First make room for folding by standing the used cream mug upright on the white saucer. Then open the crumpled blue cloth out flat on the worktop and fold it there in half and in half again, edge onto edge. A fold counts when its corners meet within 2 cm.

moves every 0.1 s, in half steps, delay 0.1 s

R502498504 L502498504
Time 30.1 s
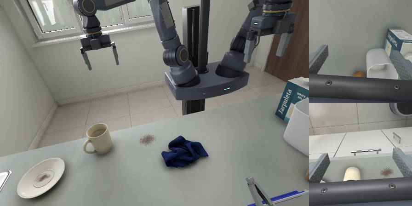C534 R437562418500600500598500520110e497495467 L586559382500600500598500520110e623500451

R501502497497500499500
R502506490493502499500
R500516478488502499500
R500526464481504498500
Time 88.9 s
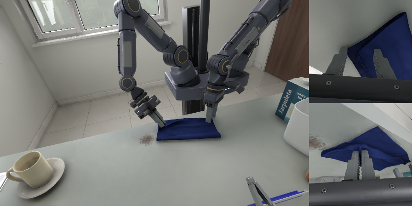C534 R496620378556573461557500582003e471512443 L546621382493599490437487424050e609523422

L504508504523516484500
L515510508511508490500
L525510514
L533506522
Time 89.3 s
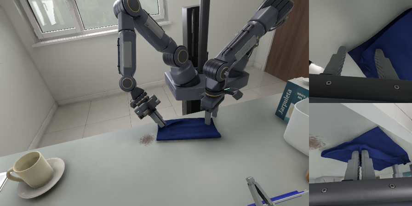C534 R496620378556573461557500582003e471512443 L549624384501600501431501428050e608527419

R501498502500500500510 L539502525
R499498503500500500506 L543498523
R499498503500500500520 L541494524
R498496505 L529482519
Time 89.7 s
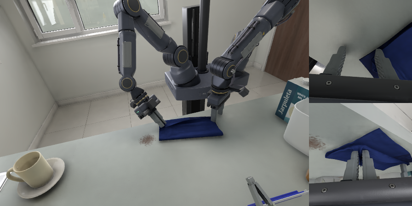C534 R496620378557573461557500582009e471512443 L557624388501600500431501428050e614523421

R498494505 L520468513
R498496505 L507464505
R496496506 L501470502
R491496513 L498482501
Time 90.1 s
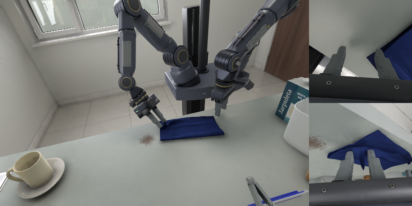C534 R495620379556573461557500582024e471511444 L559617390501600500431501428050e617519424

R484496521
R478496527
R472494529
R474482529
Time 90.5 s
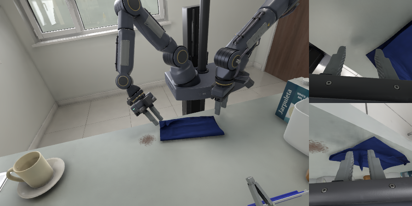C534 R490619384556573461557500582024e471510446 L559616390501600500431501428050e617519425

R478472527
R485470519
R493474513
R498484505
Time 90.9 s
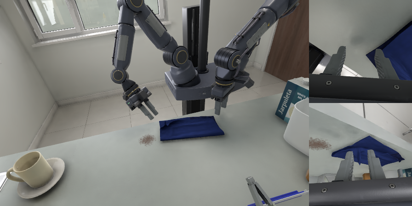C534 R486613388556573461557500582024e475506450 L559617390501600500431501428050e617519425

hold
hold
hold
R505494497503502505497 L497500495502490504500
R510492493506506508491 L491500487501480506496
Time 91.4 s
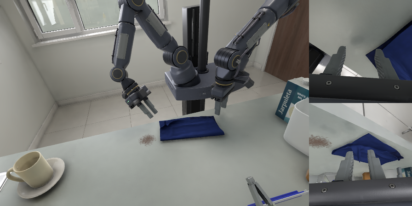C534 R486613388556573461557500582024e476506450 L559617389501600501432501427050e617519424

R519490488511508513500 L481502476503464510500
R523488484516512519492 L471504465503452514493
R523484479517514521500 L469506460504446516500
R525484479518514522492 L470506457504444516500
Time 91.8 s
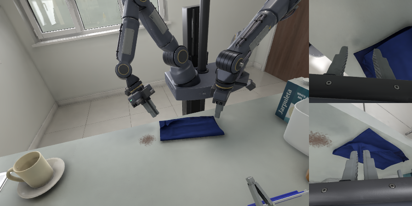C534 R490611384545582465563499578008e482502452 L554617383492600502455498411043e615522422

R526486480518514522500 L469504460503446514500
R529486477520516522500 L471506463503450514500
R535494471522518522500 L479510472501464511500
R543504465526518525500 L489516483501478506497
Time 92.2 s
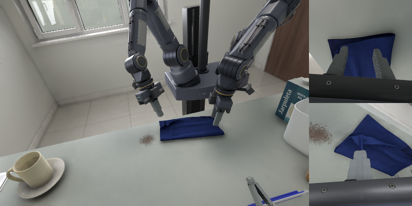C534 R496608379527593474571499570000e486500450 L547619374481598499493498400043e612526419

R546512462528518524500 L496520493
R544520463528520524500 L500520500
R532532475521516519500 L502514504
R517542489511510513500 L502508504
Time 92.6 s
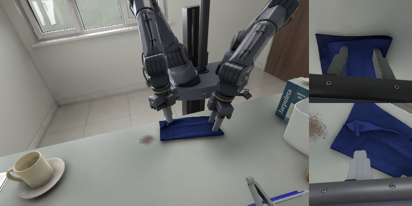C534 R505612370508599491579499561000e488505434 L546623373480598498499498400040e611528418

R502546504505504506500
R492542515
R485528528
R478512538
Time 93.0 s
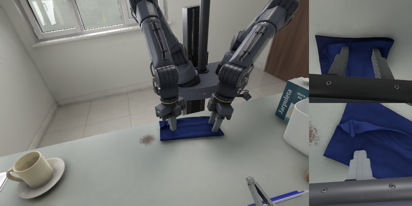C534 R505621372504600495581500558000e488507429 L546624373480598498499498400040e611528418

R476504541
R476502541
R475500539
R477500538
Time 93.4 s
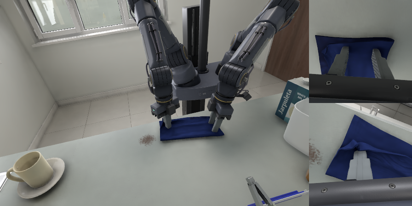C534 R499623380504600494581500558000e487505435 L546624373480598498499498400040e611528418

R478500536
R478500536
R478500536
R480500537500500500510
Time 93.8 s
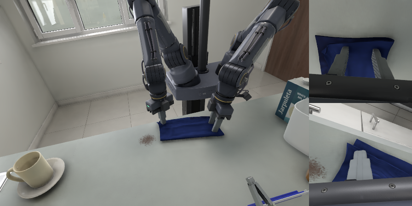C534 R494623387504600494581500559000e486503440 L546624373480598498499498400040e611528418

R482492531496500497508
R482482527490500494531
R484466521482500487500
R487454515475500481530
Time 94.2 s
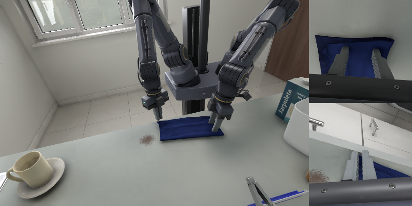C534 R490621393508599489581500558008e487500450 L546624373480598498499498400040e611528418

R491458509477500485500
R493468504483500488500
R498484501
hold
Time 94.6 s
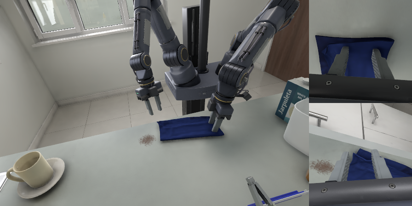C534 R488613395518595475581500558040e490497458 L546624373480598498499498400040e611528418

R503498501
hold
R504498503498498501496 L504502503500500500497
R510498502497492499500 L502496504
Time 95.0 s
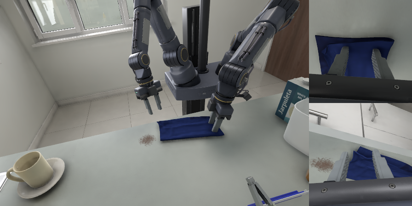C534 R488613394518595475581500558040e490497458 L546624373480598499499498400040e611528418

R520498499496482497483 L503490505498500501490
R534498496495468494500 L502480508498502501500
R546500497494458492476 L503472510499504498497
R555502499494450492500 L502474517499512494500
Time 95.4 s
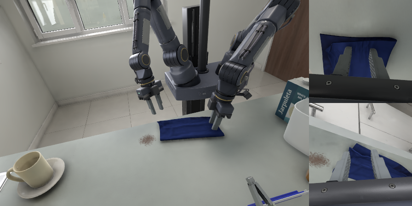C534 R493613394525594476570500572020e489498457 L547621373479598498498498400027e612526419

R562506498493448490494 L502482526499524489500
R564510499495450489500 L501490533498534487500
R567512500496448488497 L500496536497538486496
R567512500496448488500 L500498536498540483500
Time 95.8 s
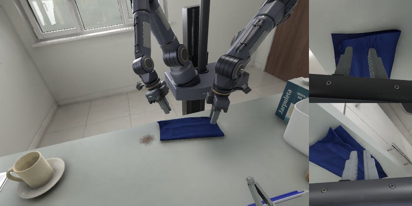C534 R506615393539591484539499592004e485501450 L547618379487599500479498402023e610524421

R564512502496450488495 L500498536498540483500
R552516501496458491500 L500498531497534486500
R538518501497470495500 L502496521497524490500
R521522503498484496500 L502498513499514494500
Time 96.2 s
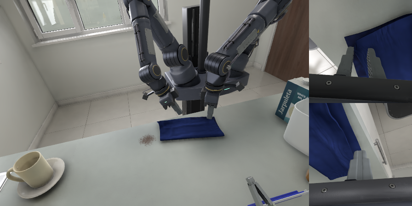C534 R518619393549587498505500600000e481506441 L546618385498600500454500411023e606523423

R508524503
R501520502
R501514502
R501506502
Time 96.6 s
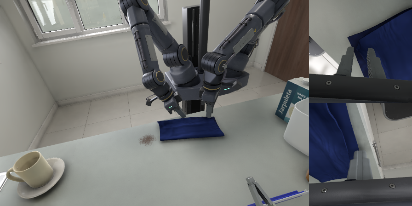C534 R520623393550586500501500600000e479509437 L546618386500600500451501413023e605523423

hold
L501498502
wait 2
L503504501
L504512500
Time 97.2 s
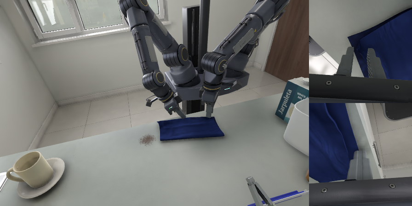C534 R520623393550586499501500600000e479509437 L546618386500600500451500413023e605523422

L504522500
L502526499
L501522502e500516487
L501514502500500500489e502512490
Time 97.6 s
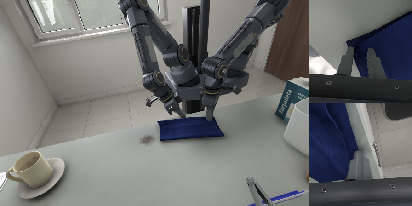C534 R520623393550586499501500600000e479509437 L547623386501600501451501413023e605525420

L501506502
L502500504
hold
hold
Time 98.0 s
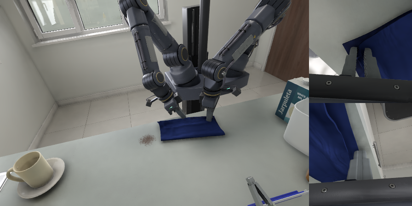C534 R520623393550586499501500600000e479509437 L547624386501600500451501413012e605526420

hold
L501498502500500500494
L502498504500500500494
hold
hold
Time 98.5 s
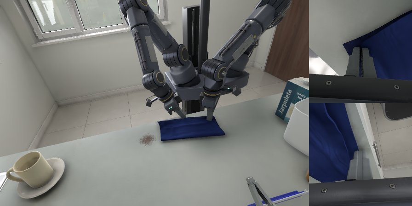C534 R520623393550586499501500600000e479509437 L547624386501600501451501413003e605526420

hold
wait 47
L501496502495500503497
L504492503487500506500
L507488505479500512500
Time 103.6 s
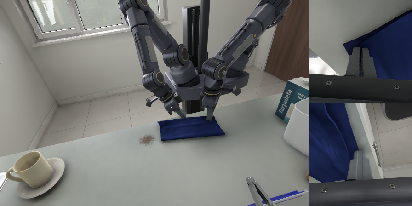C534 R520623393550586499501500600000e479509437 L547623386498600496451496413003e606524422

L510486506474500515507
L513486507474500515507
L514492506473500513500
L517496507473500513500
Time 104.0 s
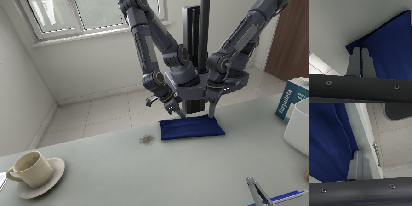C534 R520623393550586499501500600000e479509437 L549621387488597477452474416003e610515429

L515496508476500514500
L514500506478500513500
L510504506477500512500
L504506504482500509500
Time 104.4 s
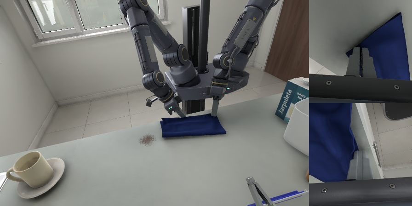C534 R520623393550586499501500600000e479509437 L552622388479590461456456422003e605508439

L502504504488500508500
R501502502
hold
hold
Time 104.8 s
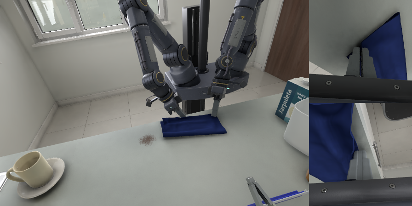C534 R520623393550586499501500600000e479509437 L552623388475587457457451424003e597506444

L501498502
hold
hold
L499500503
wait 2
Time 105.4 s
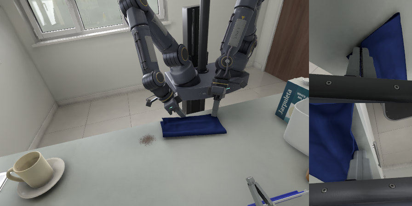C534 R520623393550586499501500600000e479509437 L552623388476587457457451424003e597506444

hold
R501496502501504502500
R498488501500508504510
R496478500502518508507
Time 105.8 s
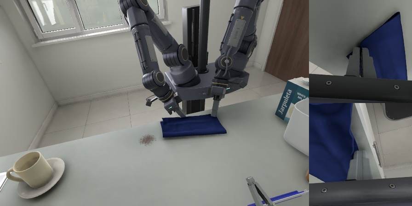C534 R519623392549587498504500600000e479508438 L552623388476587457457451424003e597506444

R494472496504528513510
R489480492509540518500
R484492486512548521515
R480498483515552521500
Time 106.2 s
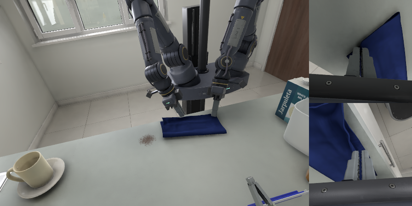C534 R517619391537593492531496595004e485503442 L552623388476587457457451424003e597506444

R479500481515554521517
R480500483515556521500
R479500484515558521505
R479500484515556521500
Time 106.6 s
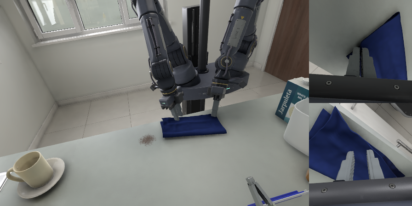C534 R512619386519598492566494575026e490501440 L552623388476587457457451424003e597506444

R479502486515556521504
R483504488514550520500
R487508491511542517500
R491516496508528512500
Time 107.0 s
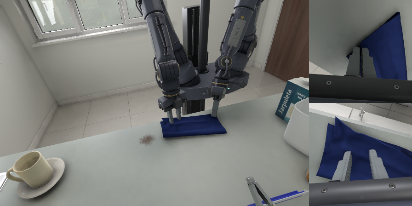C534 R508620383502600498589499545030e496502434 L552623388476587457457451424003e597506444

R497520499503514505500
R499518503501504502500
R501512502
R501506502
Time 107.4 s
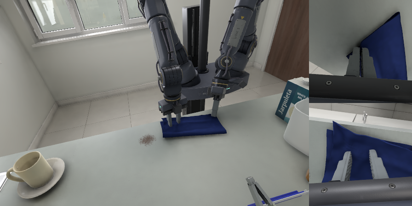C534 R507624383500600500592500540030e497503430 L552623388476587457457451424003e597506444

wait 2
L502498504
L501498506
L498498510
L497498513
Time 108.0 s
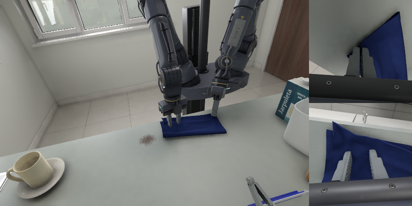C534 R507624383500600500592500540030e497504430 L552623389476587457457451424003e596506445

L497498513
L497498513
L497498513
hold
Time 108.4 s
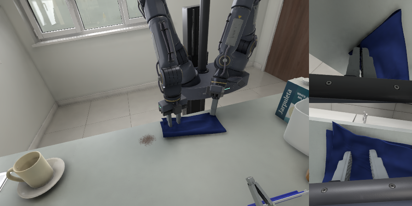C534 R507624383500600500592500540030e497504430 L551622391476587457457451424003e594505448

L502498504
hold
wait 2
L501496502500500500510
L501496502500500500517
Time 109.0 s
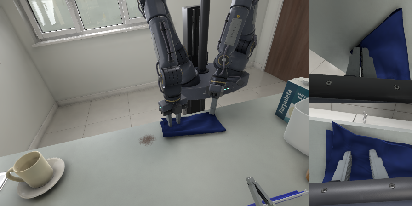C534 R507624383500600500592500540030e497504430 L551622392476587457457451424003e594505448

L502494504
L502496504502500499517
L501498502510500493500
L502500499519500488505
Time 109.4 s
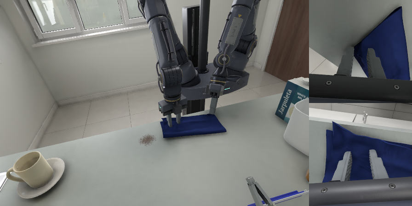C534 R507624383500600500592500540030e497504430 L551622392477588458457452424022e600506443

L502500499530500483500
L500502500540500478505
L499502503544500476500
L500502504545502478500
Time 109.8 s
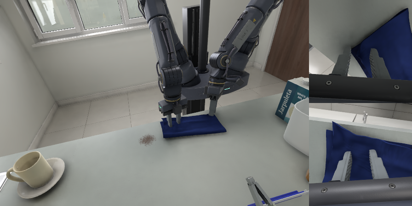C534 R507624383500600500592500540030e497504430 L551622391490598481452478415032e611516428

L502504508532502484500
L506510513518500491500
L512508519
L516504523501500497500
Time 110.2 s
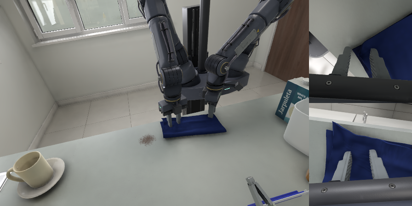C534 R507624383500600500592500540030e497503430 L551624393500600501451500413032e610521423

L513502522
L509506518
L507506510
hold
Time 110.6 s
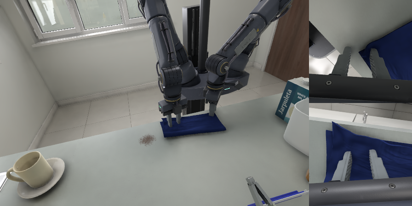C534 R507624383500600500592500540030e497503430 L553624397500600500451500413033e610520424

hold
L504500504
L504486504
L504470503
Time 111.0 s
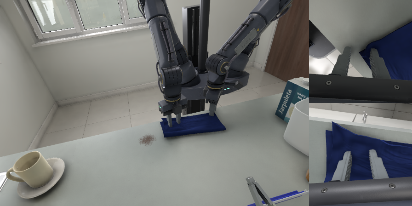C534 R507624383500600500592500540030e497504430 L554623397501600500451501413032e611519425

L502462499
L500466500
L501480502
L501492502
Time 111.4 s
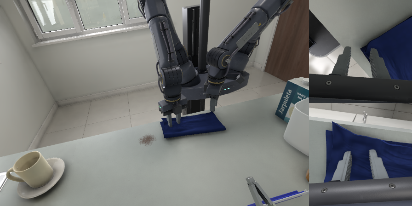C534 R507624383500600500592500540030e497504430 L554617397501600500451501413032e612517427

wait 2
L501498502
hold
R501500502 L504496503
R501496502 L510492506500496500500
R498490501500500500504 L521486512500492500500
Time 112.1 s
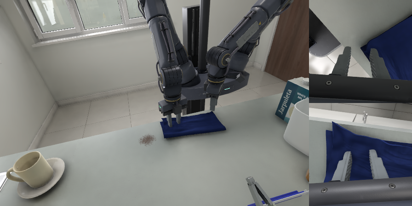C534 R507624383500600500592500540030e497503430 L554616397501600501451501413032e613516427

R497482499 L537474520500486500500
R496476500500502500506 L552464528500482500500
R495474498499504498500 L567458536500476500500
R491474496499508498500 L584456543500470500500
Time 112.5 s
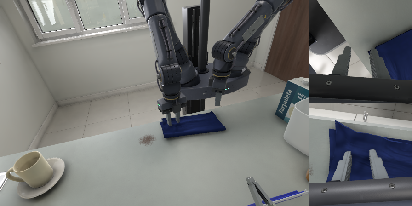C534 R506621382500600500592500539033e496502433 L563611401501600501461501408032e622509436

R487482493501512497500 L592462546500470500500
R487488493501514497500 L596466548500470500503
R487492491500516496500 L599468551500468500500
R487492491500516496500 L600468553502466499505
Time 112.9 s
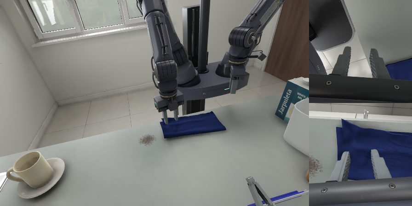C534 R504617380502600500595498531036e495502434 L582603411500600500483500401032e636500453

R487494491502516495500 L600468553502468499500
R487494491503516496500 L602468552500468500500
R486494494501516497500 L599470551500468500500
R486494494500516496500 L594470549502470499503
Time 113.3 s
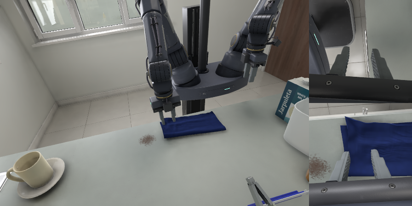C534 R501616378506600501598494519036e494503434 L603596421500600500507500400037e646496477

R487494493500514496500 L584472543502472499500
R492496493501512497500 L566478534502478499500
R494498496 L547486523502486499500
R496498500500504500500 L527492513499492498500
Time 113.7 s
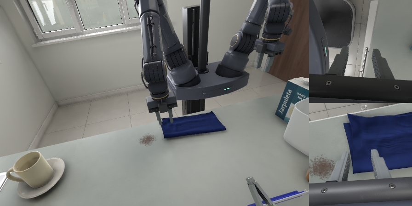C534 R498615377508600501599491509036e493503433 L620591429499600501526501403040e647497494

L511496508
hold
hold
hold
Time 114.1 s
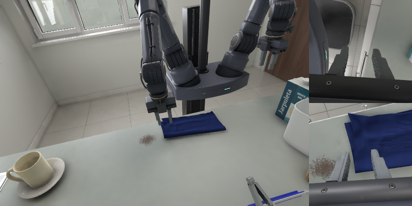C534 R498615376508600501599492508036e493503433 L622590430500600500528500404040e647497496

R501498502
R501500502
R501506502
R502516504
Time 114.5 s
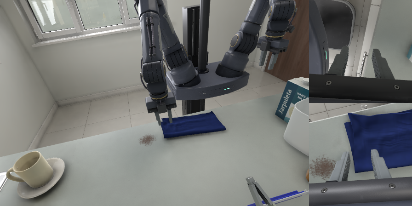C534 R498616376508600501599492508036e493503433 L622590430500600500528500404040e647497496

R502526504
R502532504
R502530504
R502524504
